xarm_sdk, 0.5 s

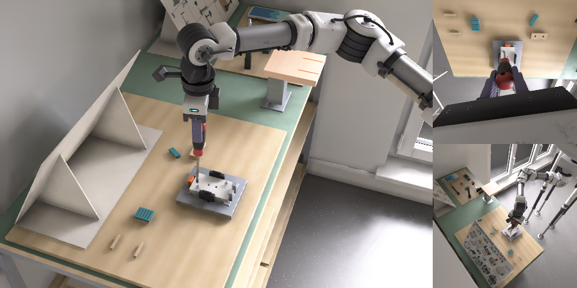R 825 49 1077, 1 1 -100, 23 -97 0, 31. Base. Camera 500 813 1841, 25 -67 -70, -94 -34 0
arm.set_servo_cartesian([825.1, 49.3, 1076.9, -179.9, -0.9, 13.6])
arm.set_gripper_position(238)
base.move(0.0, 0.0, 0.0)

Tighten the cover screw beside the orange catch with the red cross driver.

arm.set_servo_cartesian([831.2, 47.3, 1077.5, -180.7, -0.3, 84.1])
arm.set_gripper_position(165)
base.move(0.0, 0.1, 0.0)
